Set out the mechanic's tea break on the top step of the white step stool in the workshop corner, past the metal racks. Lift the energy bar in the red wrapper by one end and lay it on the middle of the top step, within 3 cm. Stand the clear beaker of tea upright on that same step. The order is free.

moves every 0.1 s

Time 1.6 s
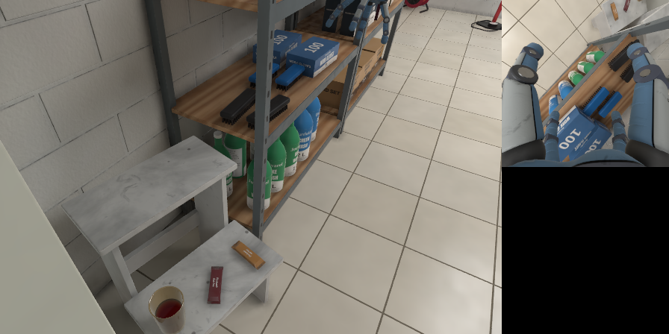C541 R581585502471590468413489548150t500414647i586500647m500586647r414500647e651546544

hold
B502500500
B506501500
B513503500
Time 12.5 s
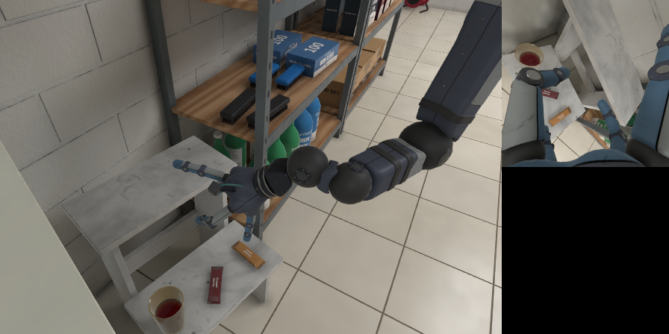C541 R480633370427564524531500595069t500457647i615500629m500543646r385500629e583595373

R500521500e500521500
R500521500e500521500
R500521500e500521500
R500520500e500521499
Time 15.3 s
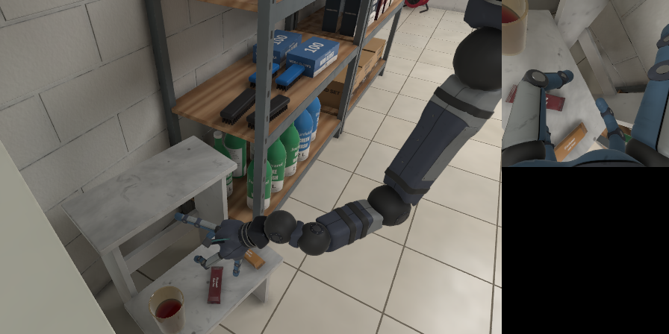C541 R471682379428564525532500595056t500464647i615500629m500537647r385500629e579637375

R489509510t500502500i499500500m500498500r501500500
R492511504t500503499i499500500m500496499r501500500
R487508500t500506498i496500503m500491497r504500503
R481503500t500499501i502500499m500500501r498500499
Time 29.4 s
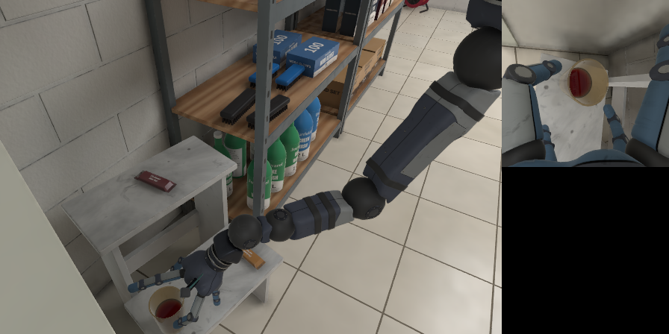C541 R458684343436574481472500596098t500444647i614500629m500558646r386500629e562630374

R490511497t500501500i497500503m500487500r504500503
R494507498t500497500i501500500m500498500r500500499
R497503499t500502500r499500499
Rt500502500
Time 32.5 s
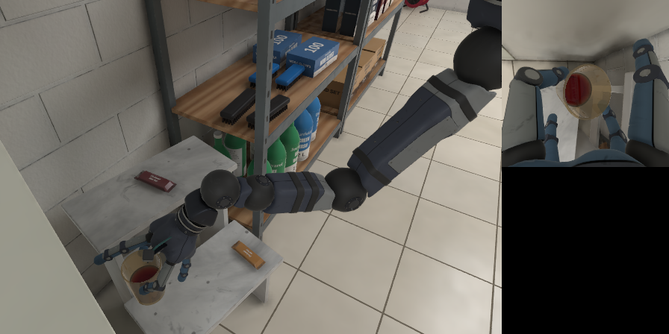C541 R447649343435574482473500596071t500456646i592500645m500543646r407500644e550622371

R493448503500501500500
R493450504
R493456506500502500500
R493464507
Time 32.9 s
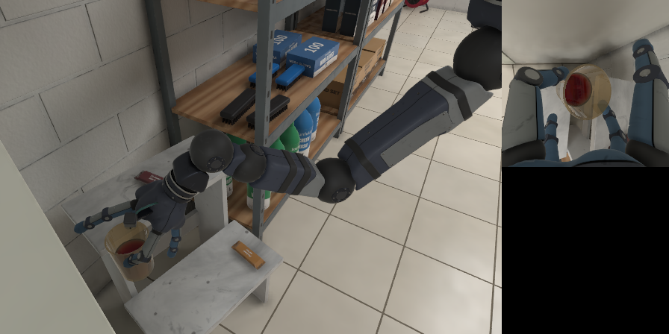C541 R444629345435574483475500597071t500456646i592500645m500543646r407500644e543615371

R494475506500502500500
R496485505
R498493504
hold
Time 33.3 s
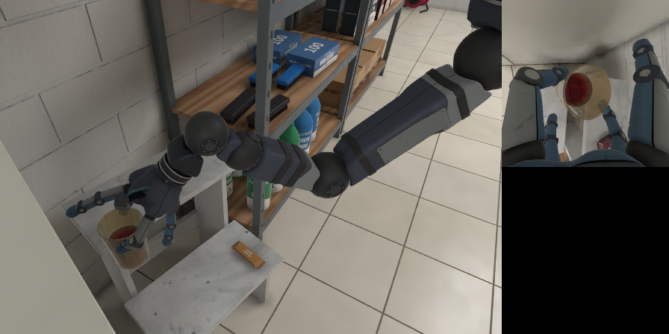C541 R442623347435574484477500597071t500456646i592500645m500543646r407500644e539611371

hold
hold
hold
hold
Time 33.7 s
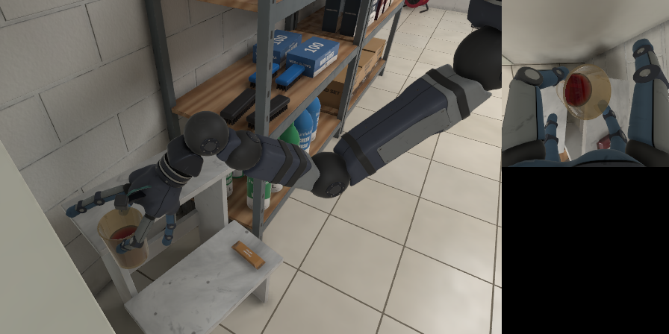C541 R442623347435574484477500597071t500456646i592500645m500543646r407500644e539611371

R500500499
hold
hold
hold
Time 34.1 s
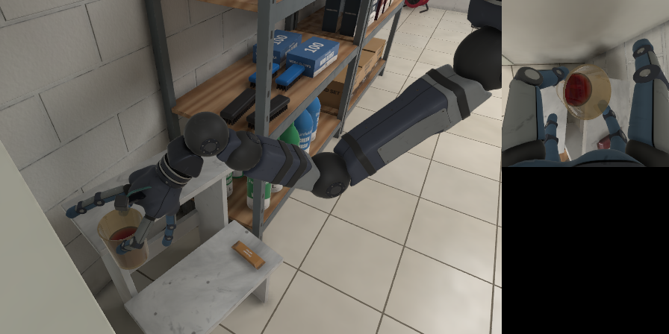C541 R443623347435574484477500597071t500456646i592500645m500543646r407500644e539611370

R498495502
R495489505500501500500
R490485512500503500500
R485485521500504500500
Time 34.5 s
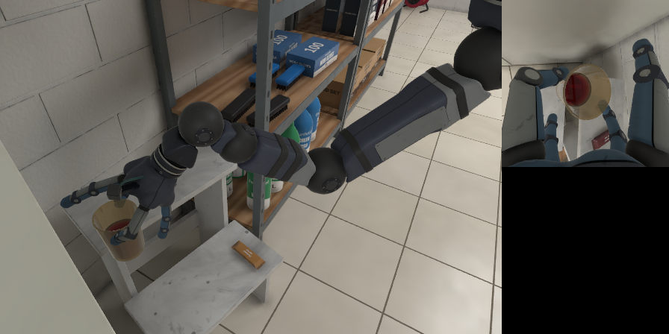C541 R440619350434574486479500598071t500456646i592500645m500543646r407500644e537608371

R479488532500506500500
R475493538500507500500
R473497543500508500500
R474501543500508500500
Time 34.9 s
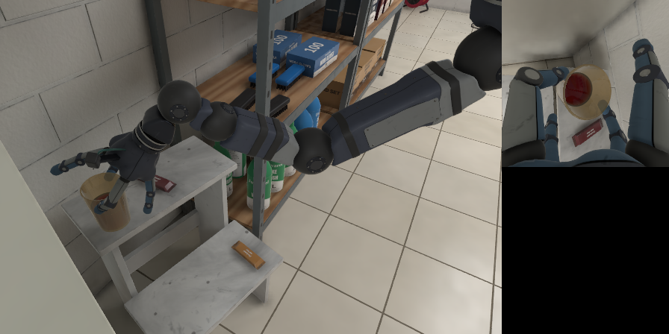C541 R429617367434575493490500599071t500456646i592500645m500543646r407500644e531600377

R478508538500506500500
R483515530500505501500
R489517521500504501500
R494514513
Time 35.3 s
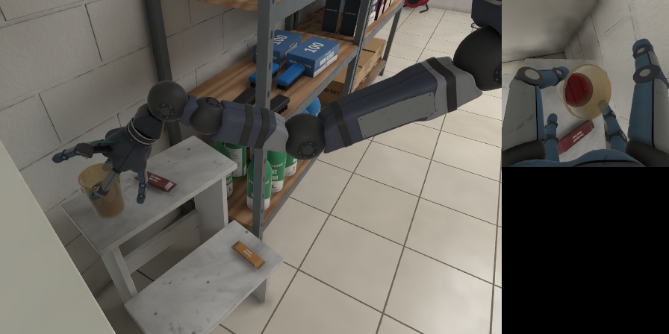C541 R422623378433574497496500600071t500456646i592500645m500543646r407500644e528596382

R496509507
R498506505500501500500
hold
R500501500
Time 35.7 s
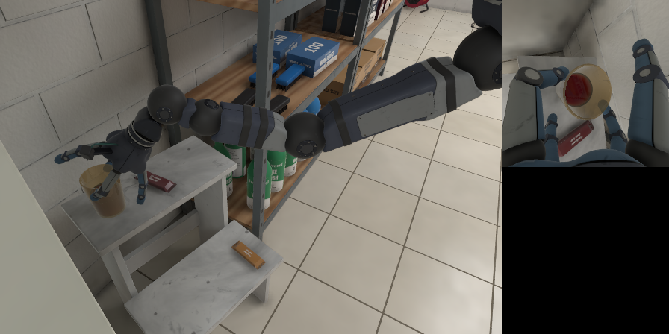C541 R421625380433574498497500600071t500456646i592500645m501543646r407500644e528596383

hold
hold
R500501500500500501500t500509498m500487497r501500500
R500501500500500502500t500503499m500496499
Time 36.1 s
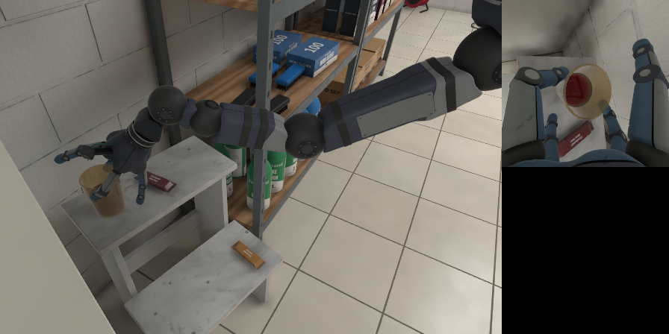C541 R421625380432574498497500600071t500456646i592500645m501543646r408500644e528596384

Rt500499500m500501500r499500500
Rr499500500
Rt500499500
Rt500499500m499500500
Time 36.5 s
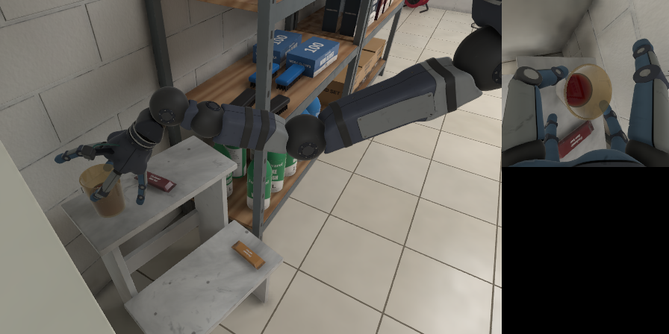C541 R421625380432573498497500600075t500455646i592500645m501545646r407500644e528597384

Rt500497500m500502500
R501499499t500494500i507500496m499507500r493500496
R505497499t500491500i512500493m499511500r488500493
R510494498t500489500i516500489m499512500r487500492
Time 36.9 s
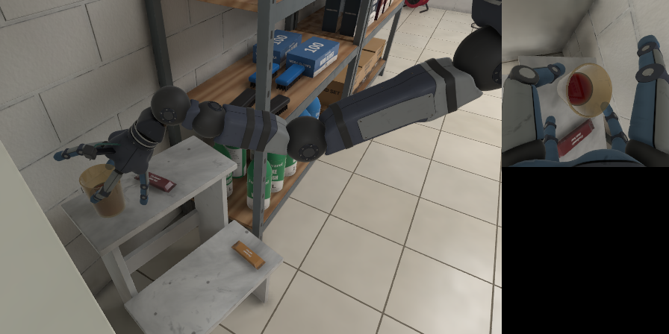C541 R423624380432573498497500600089t500447646i600500640m500553646r399500640e529598383

R519489496500499500500t500488500i515500489m500512500r489500493
R527484494t500488500m500511500r493500494
R534480490500498501500t500489500i507500494m500511500r494500495
R538478487500497501500t500492500i504500497m500509500
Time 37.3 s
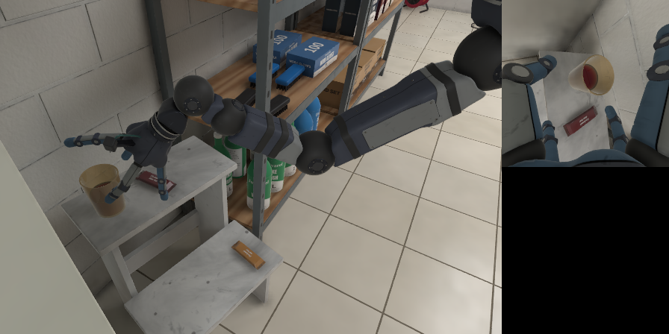C541 R435617377431572496495500600117t500433647i612500631m500566647r392500635e534606382

R538478487500497500500t500495500
R534481489500498500500i501500499
R524486492500498500500r496500497
R516491494
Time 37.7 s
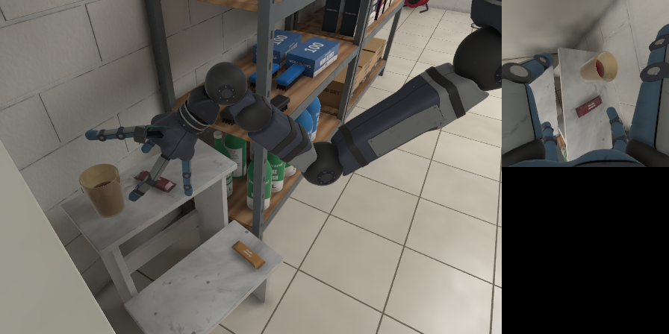C541 R448609373431572494492500600124t500430647i612500632m500570647r390500633e538612380

R508495496i503500497r496500496
Ri504500496r497500497
Ri504500496
Rr498500498
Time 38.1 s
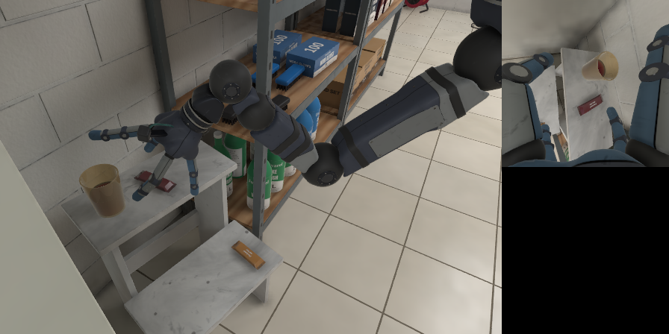C541 R449609372431572494491500600124t500430647i611500632m500570647r386500630e539612380

hold
hold
hold
hold
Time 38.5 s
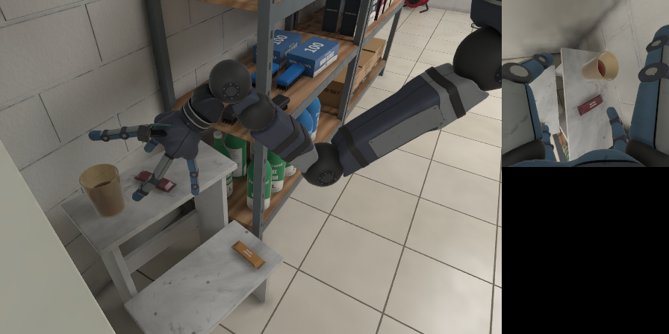C541 R449609372431572494491500600124t500430647i611500633m500570647r386500629e539612380

hold
hold
hold
hold
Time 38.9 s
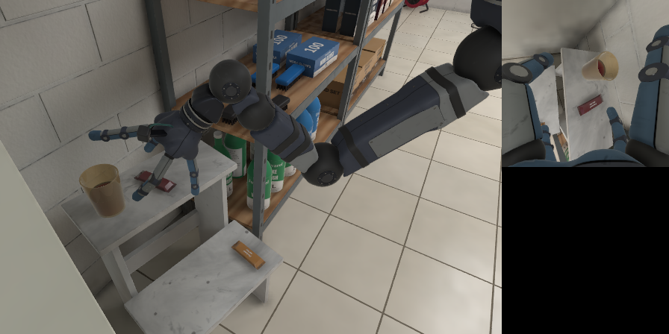C541 R449609372431572494491500600124t500430647i611500633m500570647r386500629e539612380

done
